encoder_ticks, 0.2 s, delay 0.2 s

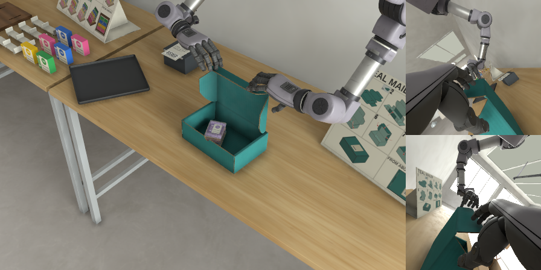R joints -38 20 87 -89 84 53, 81 -142 1059, -11 56 -82, -5 82 57, 78, tips 15 1 124, 25 94 125, 5 94 125, -15 94 121, -38 93 108. L joints -52 7 86 -80 73 35, 19 74 1058, 14 -63 -77, -17 75 -64, 78, tips 15 0 124, 25 -93 125, 5 -93 125, -15 -94 122, -38 -93 108. Torso joints 788. Base. Camera 757 937 1915, -38 -64 -67, -86 51 0
1619,2274,3041,1038,3007,2651,78,15,1,124,25,94,125,5,94,125,-15,94,121,-38,93,108,1453,2133,3032,1143,2875,2450,78,15,0,124,25,-93,125,5,-93,125,-15,-94,122,-38,-93,108,788,0,0,2048

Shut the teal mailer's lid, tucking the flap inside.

1643,2242,2986,1008,3015,2613,78,15,1,124,25,94,125,5,93,125,-15,94,121,-38,93,108,1487,2105,2982,1119,2877,2436,79,15,0,124,25,-93,125,5,-93,125,-15,-94,122,-37,-92,108,788,0,0,2048
